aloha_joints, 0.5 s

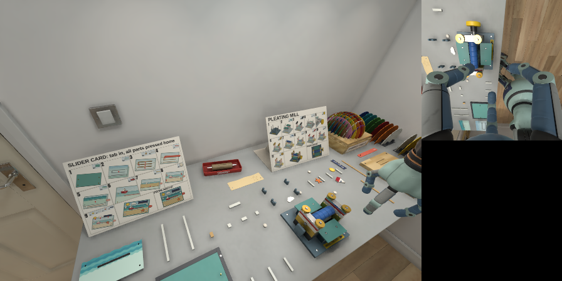R joints 49 -1 108 8 66 139, 263 -283 265, 1 -1 -100, -98 18 -2, 70, tips 0 -43 146, 37 22 146, -37 22 146. Torso joints 227. Base. Camera 61 202 668, 80 -8 -60, -10 -100 0
[0.853, -0.021, 1.881, 0.145, 1.155, 2.421, 0.49, 0.000, -0.043, 0.146, 0.037, 0.022, 0.146, -0.037, 0.022, 0.146, 0.227, 0.000, 0.000, 0.000]

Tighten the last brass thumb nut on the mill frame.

[0.854, -0.023, 1.884, 0.142, 1.162, 2.420, 0.49, 0.000, -0.043, 0.146, 0.037, 0.021, 0.147, -0.037, 0.023, 0.146, 0.227, 0.000, 0.000, 0.000]
